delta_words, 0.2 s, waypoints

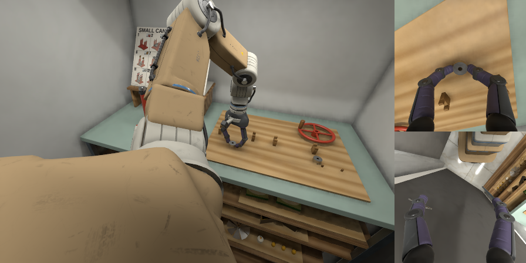R 348 180 -248, 0 100 0, -17 0 99, 126, tips 0 -74 146, 0 74 147. L 144 451 539, 0 100 0, -75 0 67, 25, tips 0 21 146, 0 -20 147. Base. Head 80 36. Camera 478, 0 59 81, 100 0 0

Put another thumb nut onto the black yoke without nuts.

R right 0 L up 14 close 15t500493498i500511497 B500500500
